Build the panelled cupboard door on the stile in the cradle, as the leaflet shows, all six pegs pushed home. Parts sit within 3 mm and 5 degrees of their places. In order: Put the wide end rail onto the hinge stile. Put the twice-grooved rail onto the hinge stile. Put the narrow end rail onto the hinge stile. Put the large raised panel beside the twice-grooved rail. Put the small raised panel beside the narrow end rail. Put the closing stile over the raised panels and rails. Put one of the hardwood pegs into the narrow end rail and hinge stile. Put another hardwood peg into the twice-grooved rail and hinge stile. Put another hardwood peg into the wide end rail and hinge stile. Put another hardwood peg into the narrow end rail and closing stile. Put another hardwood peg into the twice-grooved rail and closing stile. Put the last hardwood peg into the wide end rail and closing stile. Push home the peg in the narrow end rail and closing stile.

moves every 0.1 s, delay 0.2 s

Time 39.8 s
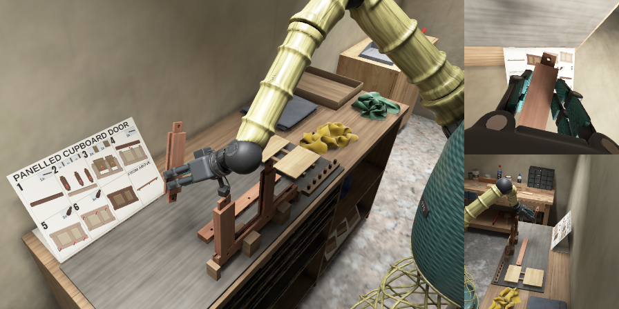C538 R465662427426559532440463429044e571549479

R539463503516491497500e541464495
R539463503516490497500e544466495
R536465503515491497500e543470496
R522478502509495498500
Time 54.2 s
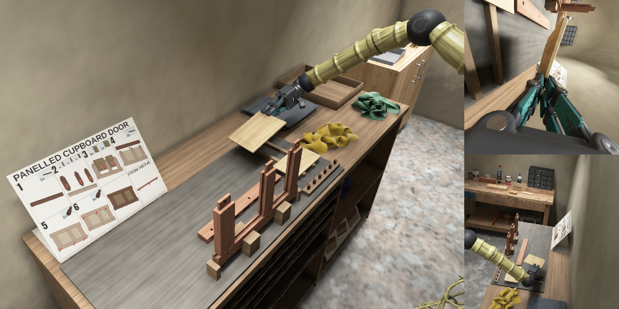C538 R536688556427529438471405490007e658595541

R494475461490514495500
R494474460491514495500e518472495
R494474461492513494500e517473494
R494474460494513493500e513472490
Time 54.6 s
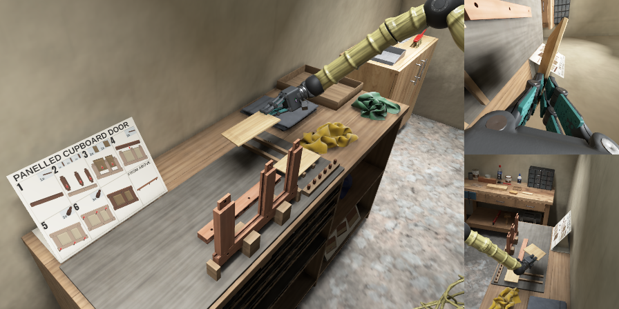C538 R532677539415526454464408514007e666580539

R494474459495512491500e508469484
R495473457496511490500
R494472455497511489500
R495473454499511487500
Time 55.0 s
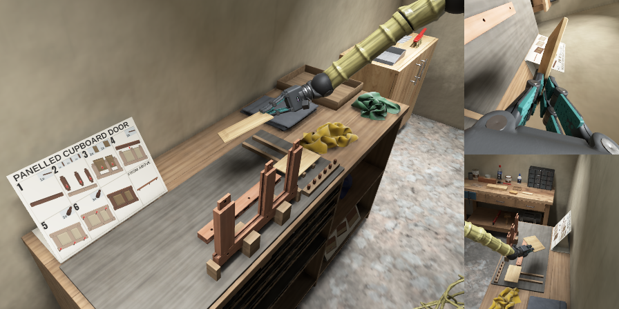C538 R530666522410533470458414530007e672567535

R495473454500510486500
R495472454500510486500
R495471455500510485500
R494471456501509484500
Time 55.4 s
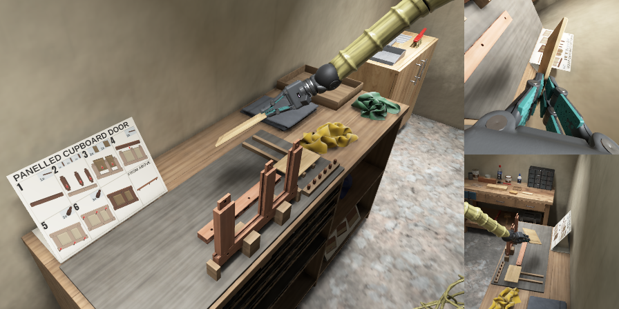C538 R528655503415550484448424539007e667546513

R493470457501508484500
R492469457500508485500
R492468458500508485500
R491468458500507484500
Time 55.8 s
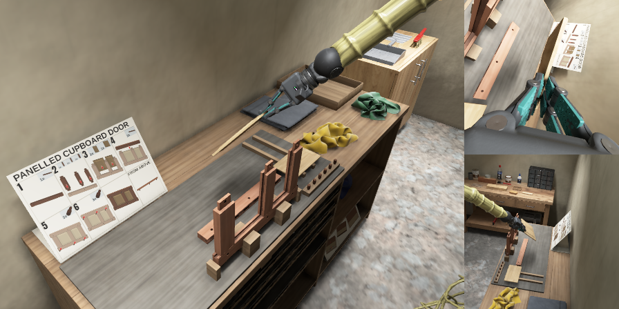C538 R527645486426567496438435545007e665532490

R490468458500506484500
R489468459499505484500
R489467460499505484500
R489466460500505484500
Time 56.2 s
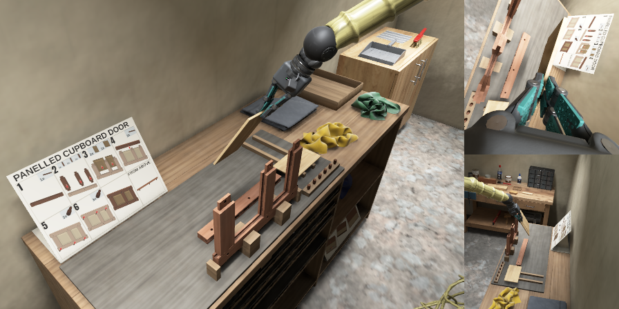C538 R524630466449586505428454553007e661530480

R488466459500505483500
R488466460499505483500
R487467461499505483500
R488469463500505484500
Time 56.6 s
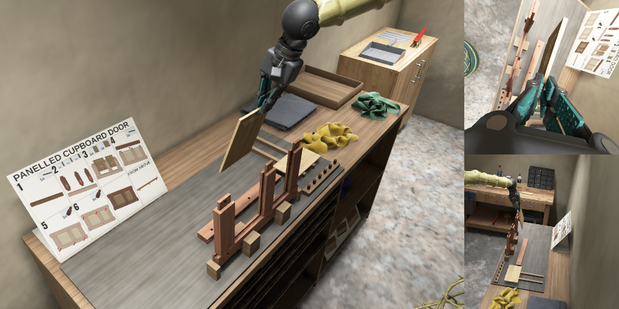C538 R520616448474596508423474558007e650532467

R490474466500504486500
R493487476500503490500
R495501489500502495500
R497508499
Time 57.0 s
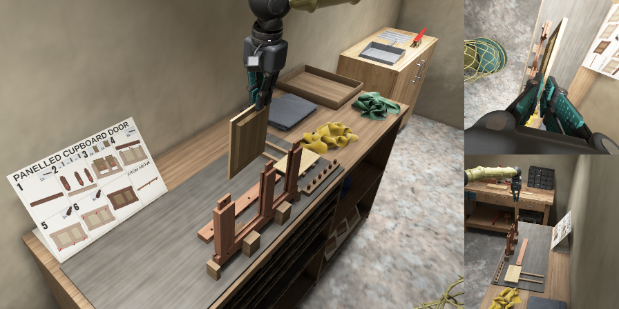C538 R516604431500600508423494563007e635541451

R499508502
R500506501
R500503499500500500500
hold
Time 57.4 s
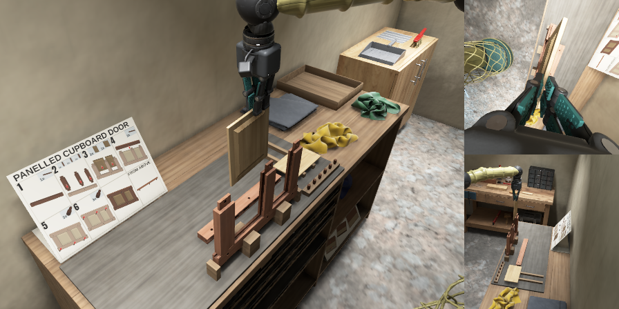C538 R515606429504600508424498565007e631545449

hold
hold
hold
hold
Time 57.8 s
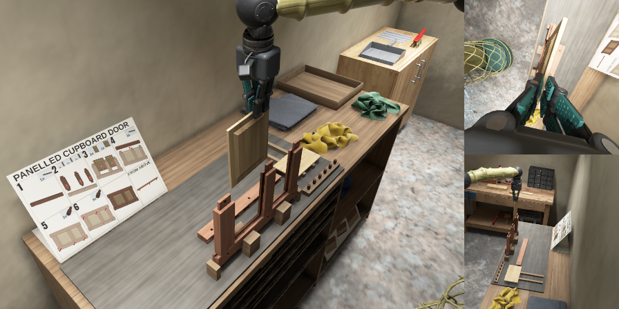C538 R515607428505600508424498565007e631545449

R500504500500501500500
R500508500500501499500
R500510500500501499500
R499510500
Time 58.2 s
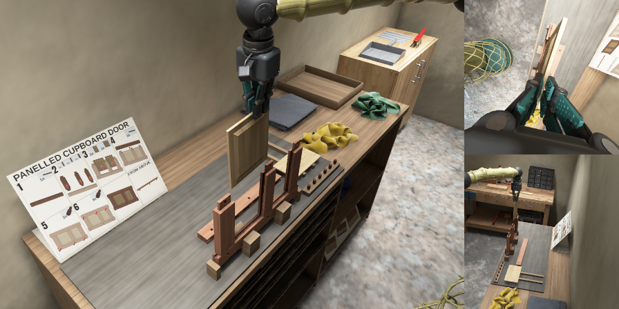C538 R515608428505600508424498565007e630545449

R499507498
R499503498499501501500
R502503501497501503500
R505505506496500504500
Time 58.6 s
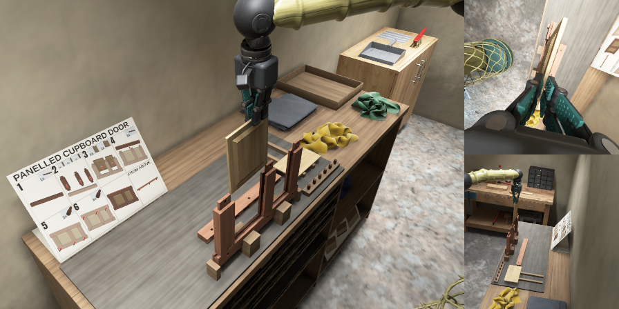C538 R515612428506600508425499566007e629547449

R507506507496500503500
R506506506497500502500
R503507502
R502506501499500501500
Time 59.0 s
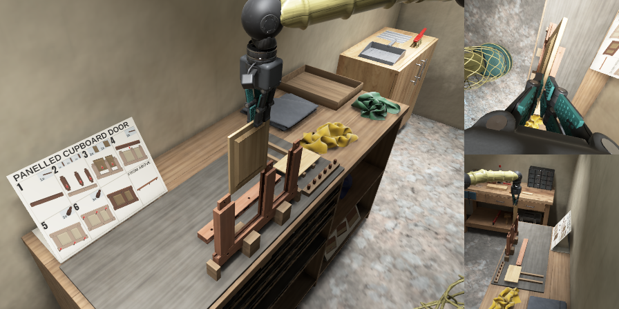C538 R517615430501600503425499566007e632544453

R501504501
hold
hold
hold
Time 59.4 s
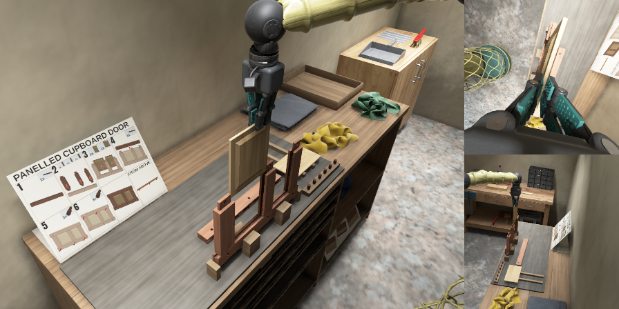C538 R517617431500600502425499566007e634543456

hold
R501499500
hold
hold
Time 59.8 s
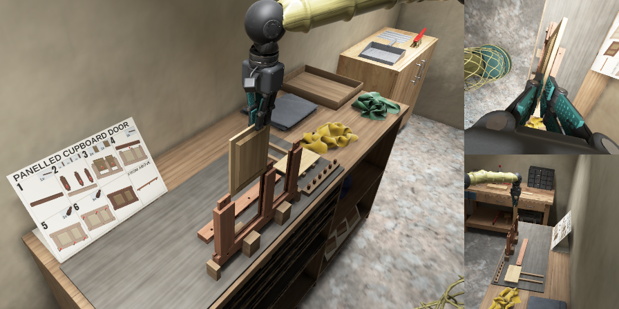C538 R517617431500600502425499566007e634543456

hold
R500501499
R500503499500499500500
R501505500
R501505500
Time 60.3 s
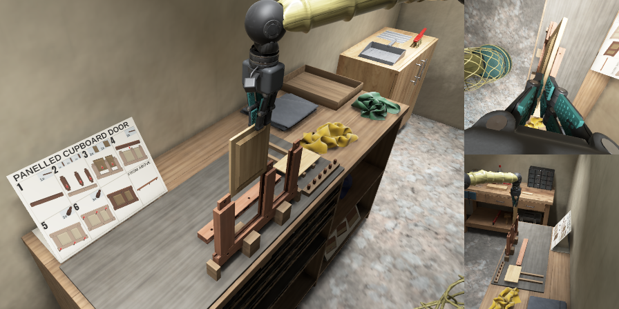C538 R517617431500600502425499566007e634543456

R500505500
R500505500
hold
R500501500
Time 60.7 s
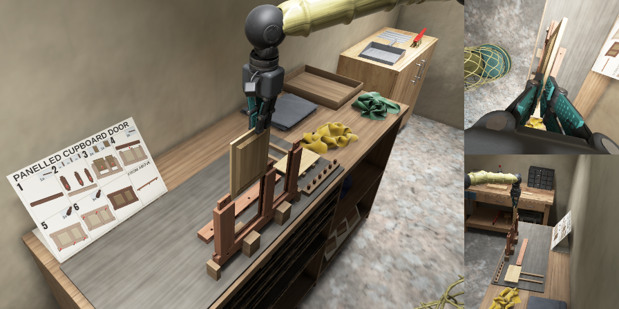C538 R517620431500600502425499566007e633544456

hold
hold
hold
R501514499e497504504
R501529500e494507505
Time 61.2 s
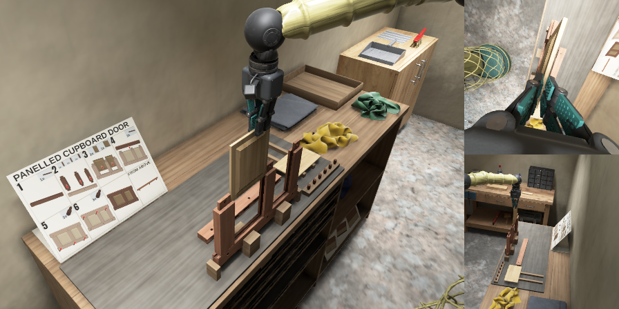C538 R517621431500600502425499566007e633544456

R500536500e493508504
R500534500e493508503
R501535499e492509502
R501535500e492509502
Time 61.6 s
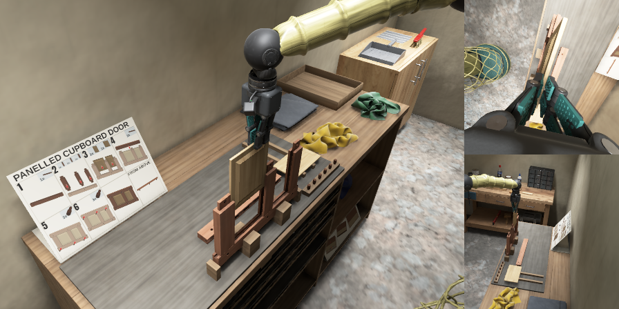C538 R517633431500600502425499566007e631546458

R500534500e491509501
R500534500e491510502
R501535500e491511502
R501532500e491511501
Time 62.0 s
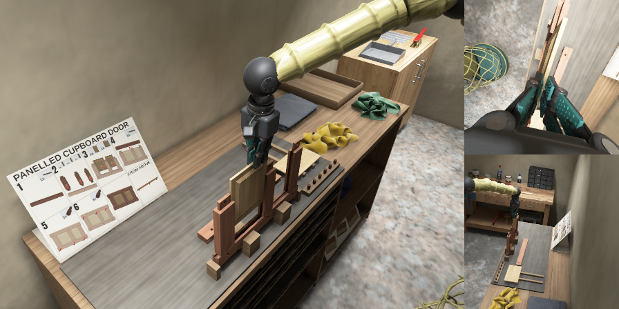C538 R517649431500600502425499566007e628550458

R501523500e494508501
R501513500e496505501
R500507500e497503500
R501506499e497503500
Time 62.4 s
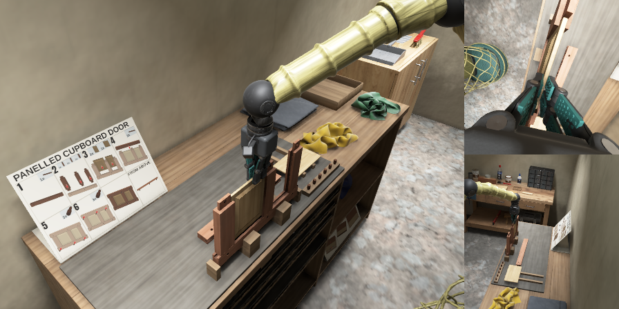C538 R517661431500600502425499566007e624555459

R500504499501501500500e498502500
Re499501500
R501500500500500500500
hold
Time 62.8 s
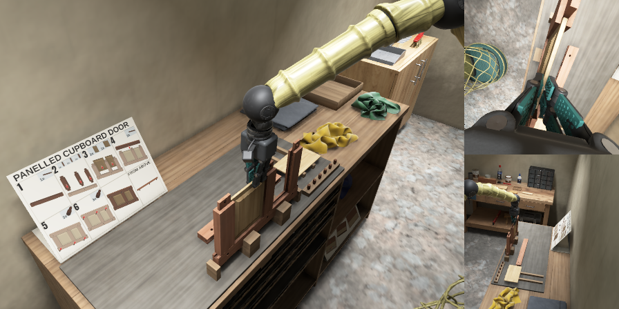C538 R517664431500600502425499566007e623556459

hold
hold
R500500500500500499523
hold
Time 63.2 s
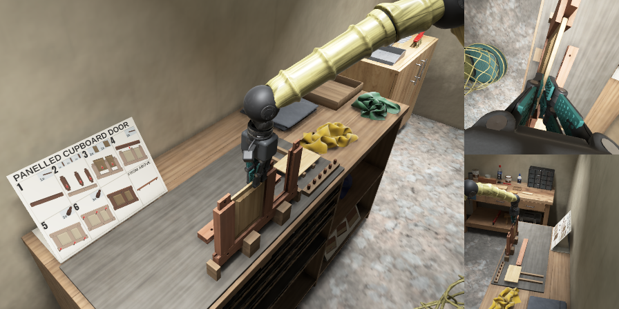C538 R518664431500600502425498566007e623556460

hold
hold
hold
hold
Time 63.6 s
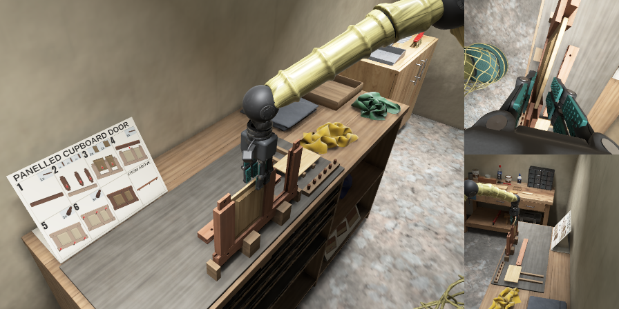C538 R518664431501600502425499566030e623556460

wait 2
R500479500
R502459503500501500500
R507458512498504500500
R514473524496508500504
R518487537495512499500
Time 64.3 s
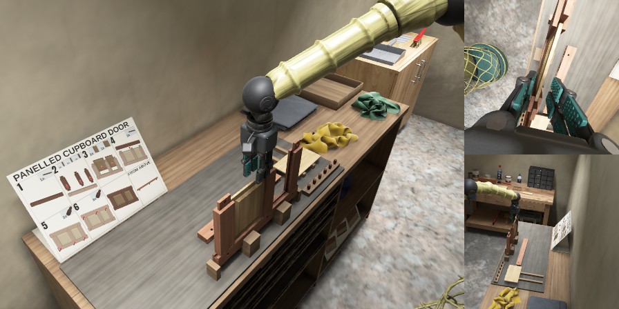C538 R517656431501600502425499567030e626553459

R521495544494514499500
R523497545493515499500
R524497545493515499500
R525500544493515499500
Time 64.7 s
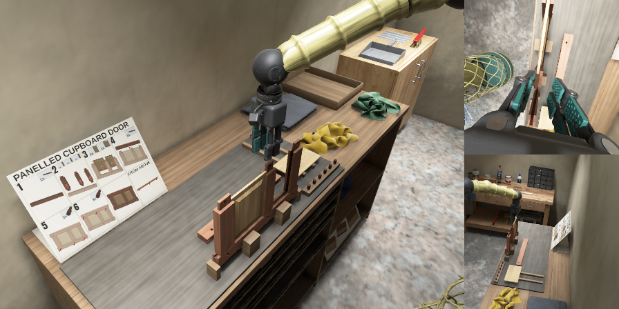C538 R525648445501600495437504577034e635547470

R525504543493515499500
R524506542493515500500
R524508542493516501500
R526512541493516502500e530502538
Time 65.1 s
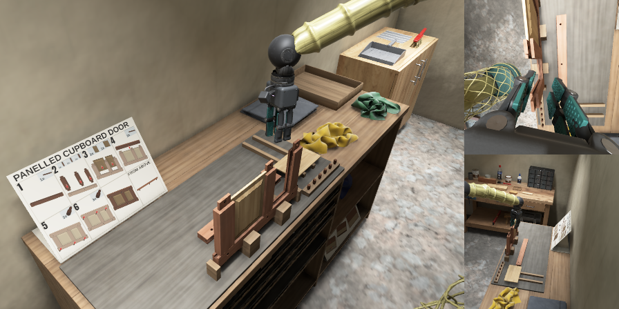C538 R535648465499599484456514589034e646544486

R526515539492515503500e531504540
R526519539492515503500e531505538
R526521538492515503500e532507536
R526523536492515503500e532510536
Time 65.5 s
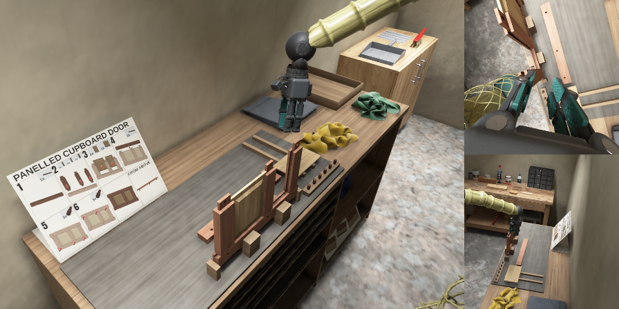C538 R546653483491596474477523595034e659544502

R525524536492515504500e532513536
R525526535492515503500e530516535
R525528534491514502500
R523529532491513501500
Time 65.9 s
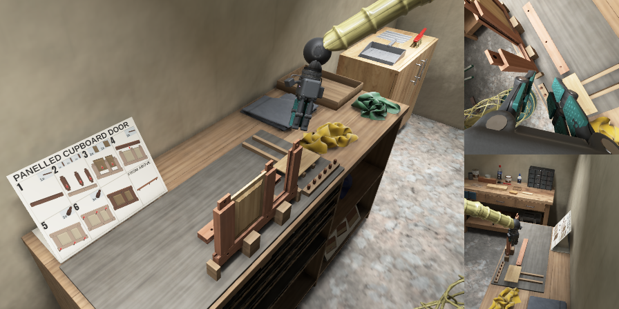C538 R556663499479592466497534594034e672548518

R523532532491513501500
R521533531491513500500
R521534531490513500500
R521535529489512500500
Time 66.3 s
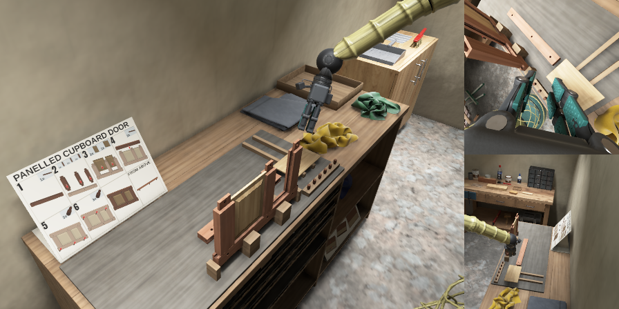C538 R566675514470586459515547587034e684558533

R521537529489511499500
R520537529490511499500
R519537528490511499500
R520537528489511499500
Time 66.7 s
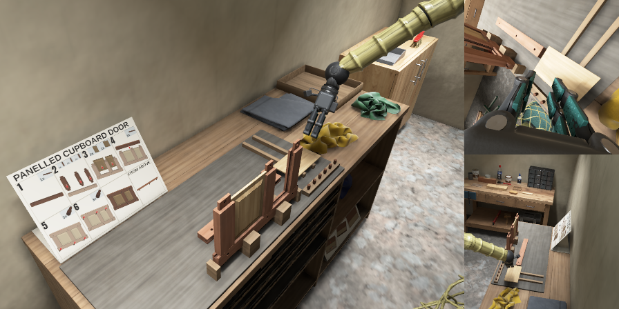C538 R575691527462579452530560574034e693573547

R519536527490511499500
R513529520493508499500
R506519509496505500500
R500510501498502500500
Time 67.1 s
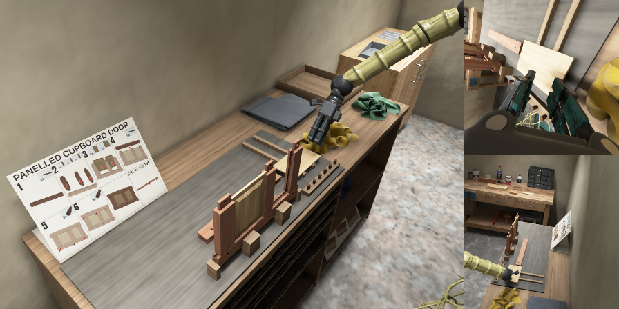C538 R583707540455572447543569558034e702590556

R499505498
hold
hold
hold
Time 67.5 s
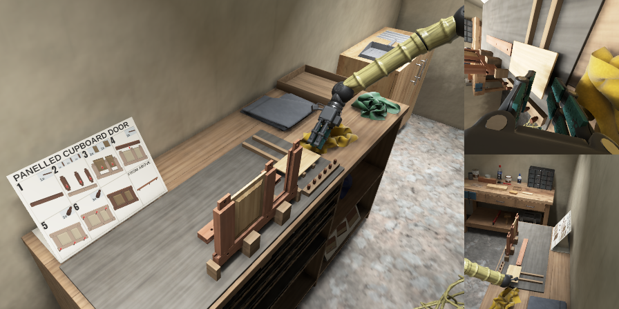C538 R585713542453570445545572553034e703596559

hold
hold
hold
R497504495
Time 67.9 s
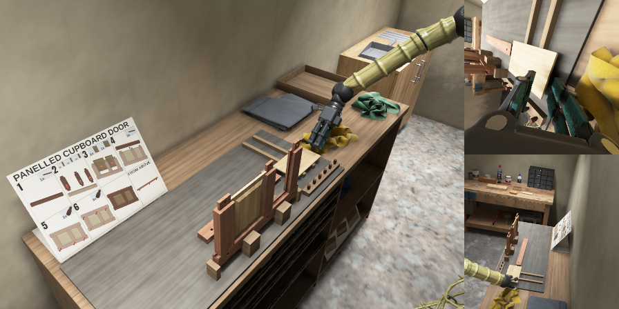C538 R585713542453570445545572553034e703596559

R493509491
R492511490500501500500
R492510491
R493510491
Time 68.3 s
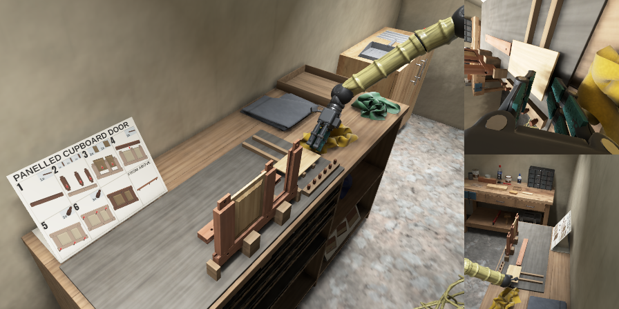C538 R583715540454570445545572553034e701597559

R493509491500500501490
R496501495499500501500
R500492499498500502479
R502484501494500506500
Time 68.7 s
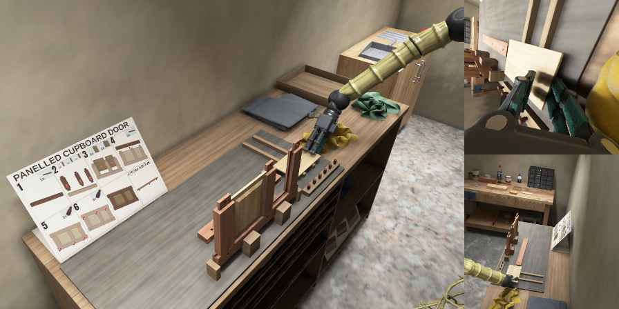C538 R580719536453569446545572553031e698600559

R502482501490500509491
R500482500489500510493
R498480499489500510494
R496477496490500509495
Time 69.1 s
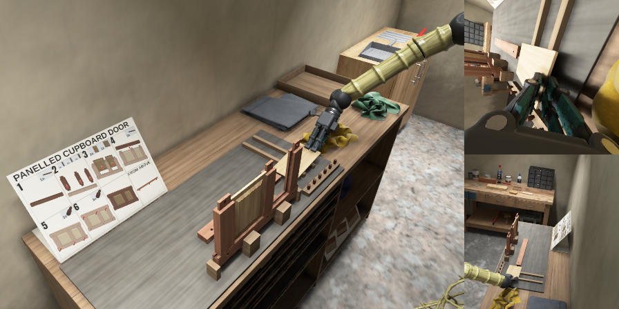C538 R580715536449563441541578548012e705605561

R496474494491500508500
R497469495491500508500
R499468498492500507500
R500479500495500505500
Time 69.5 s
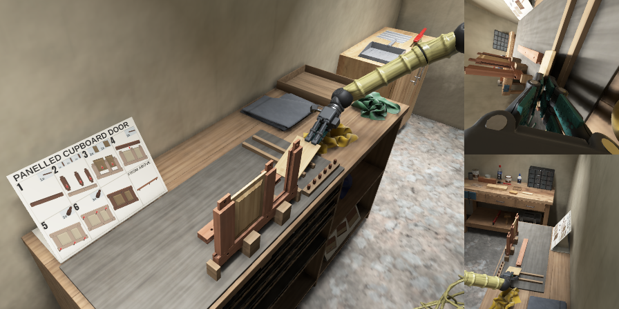C538 R579705535442544432528590533007e713612564

R500492500
hold
hold
hold
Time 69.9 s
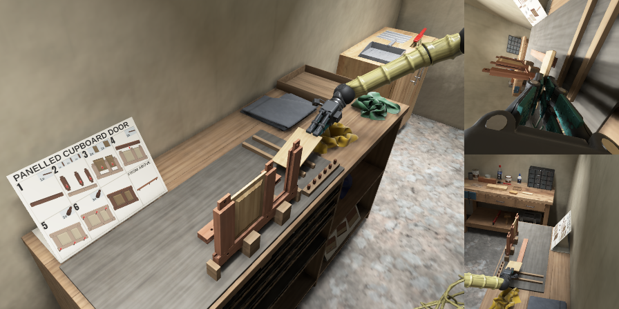C538 R579696535439535429523594526007e717614565

hold
R499499498
hold
hold
hold
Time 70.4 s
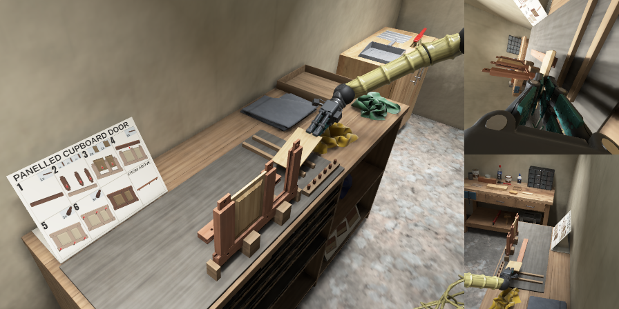C538 R579696535439535429522594526007e717614565

R498477495505495502500
R496455491512491503500
R495445489515489503500
R495446489515488503500
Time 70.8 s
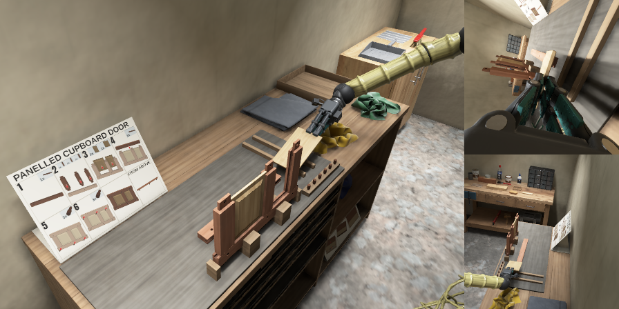C538 R578693534440536428521593529007e717612564

R495446490515488503500
R495447492514488504500e496463487
R495447491514488504500e495464486
R495448489515488503500e493464485
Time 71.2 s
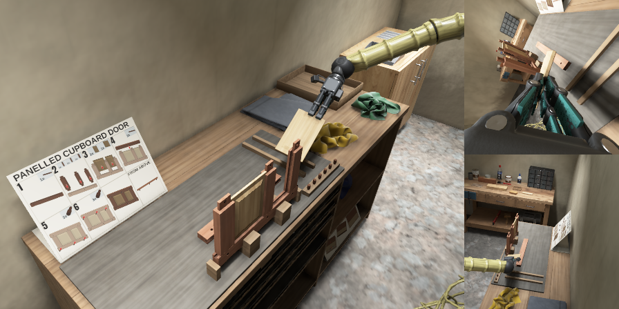C538 R576670530450550429510585552007e715594560

R493449486515488503500
R492451483514488503500
R491454479513487502500
R489456475513487502500
